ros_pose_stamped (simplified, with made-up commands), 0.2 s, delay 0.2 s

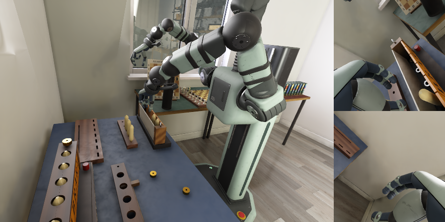R 472 -350 291, 0 0 -100, 100 1 0, 33, tips 13 16 105, 20 62 106, 6 62 105, -8 33 56. L 455 -30 152, -3 -3 -100, -36 93 -2, 30, tips 13 -18 104, 20 -60 105, 5 -61 105, -8 -34 55. Base. Camera 562 669 463, -25 -88 -41, -97 23 10
right_pose: {position: {x: 0.4724, y: -0.3496, z: 0.2912}, orientation: {x: -0.703, y: -0.711, z: 0.001, w: 0.002}}
right_gripper: {position: 0.0333}
right_thumb: {thumb_x: 0.0126, thumb_y: 0.0163, thumb_z: 0.1047}
right_index: {index_x: 0.0202, index_y: 0.0618, index_z: 0.1055}
right_middle: {middle_x: 0.0055, middle_y: 0.0625, middle_z: 0.1054}
right_ring: {ring_x: -0.0081, ring_y: 0.0335, ring_z: 0.0559}
left_pose: {position: {x: 0.4552, y: -0.0298, z: 0.1519}, orientation: {x: 0.181, y: -0.983, z: 0.014, w: 0.016}}
left_gripper: {position: 0.0297}
left_thumb: {thumb_x: 0.0125, thumb_y: -0.0182, thumb_z: 0.1041}
left_index: {index_x: 0.0203, index_y: -0.0604, index_z: 0.1050}
left_middle: {middle_x: 0.0051, middle_y: -0.0605, middle_z: 0.1052}
left_ring: {ring_x: -0.0083, ring_y: -0.0338, ring_z: 0.0553}
base: {forward: 0.0000, left: 0.0000, turn_left: 0.000}

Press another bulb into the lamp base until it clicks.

right_pose: {position: {x: 0.4735, y: -0.3502, z: 0.2903}, orientation: {x: -0.703, y: -0.711, z: 0.001, w: 0.003}}
right_gripper: {position: 0.0331}
right_thumb: {thumb_x: 0.0128, thumb_y: 0.0159, thumb_z: 0.1043}
right_index: {index_x: 0.0197, index_y: 0.0620, index_z: 0.1055}
right_middle: {middle_x: 0.0051, middle_y: 0.0625, middle_z: 0.1053}
right_ring: {ring_x: -0.0081, ring_y: 0.0335, ring_z: 0.0562}
left_pose: {position: {x: 0.5349, y: -0.0490, z: 0.1436}, orientation: {x: 0.329, y: -0.944, z: 0.003, w: 0.000}}
left_gripper: {position: 0.0296}
left_thumb: {thumb_x: 0.0126, thumb_y: -0.0180, thumb_z: 0.1042}
left_index: {index_x: 0.0203, index_y: -0.0605, index_z: 0.1050}
left_middle: {middle_x: 0.0050, middle_y: -0.0613, middle_z: 0.1053}
left_ring: {ring_x: -0.0083, ring_y: -0.0337, ring_z: 0.0555}
base: {forward: -0.0001, left: 0.0000, turn_left: 0.000}
